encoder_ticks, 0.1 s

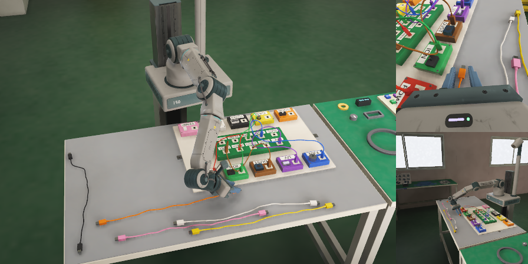R joints -2 86 -42 54 -95 -99 -146, 667 -7 30, -14 78 -62, 98 18 0, 30. Torso joints 591. Base. Camera 1718 -583 1241, -73 29 -62, 37 93 0
2028,3023,1568,2660,967,923,384,30,591,0,0,2048

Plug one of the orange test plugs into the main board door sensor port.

2028,3036,1573,2651,970,931,381,30,591,0,0,2048
